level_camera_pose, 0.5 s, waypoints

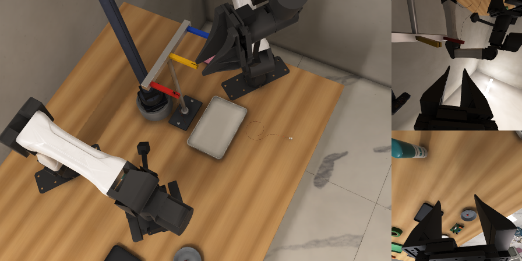R -198 878 216, -2 100 0, 95 2 31, 75. L -58 641 425, -91 5 -41, 41 -7 -91, 30. Camera 1785, -11 91 40, 99 12 0
R450719304498600500595502531075 L486660356409505459541493409030

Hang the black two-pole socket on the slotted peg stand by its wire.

done
